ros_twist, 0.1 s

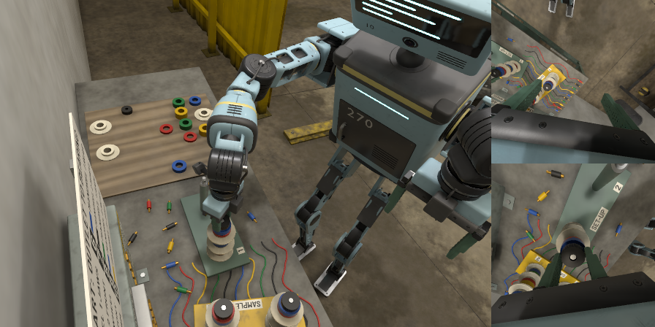R 638 -92 993, 0 0 -100, -96 -29 0, 41. L 507 268 1259, 0 0 -100, 0 100 0, 110. Base. Camera 985 259 1755, -51 -44 -74, -72 69 9

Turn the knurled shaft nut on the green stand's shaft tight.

right_twist: {linear: {x: -0.001, y: 0.001, z: 0.000}, angular: {x: -0.03, y: -0.04, z: -2.01}}
right_gripper: {position: 0.032}
left_twist: {linear: {x: 0.000, y: 0.000, z: 0.000}, angular: {x: 0.00, y: 0.00, z: 0.00}}
left_gripper: {position: 0.110}
cmd_vel: {linear: {x: 0.000, y: 0.000}, angular: {z: 0.00}}
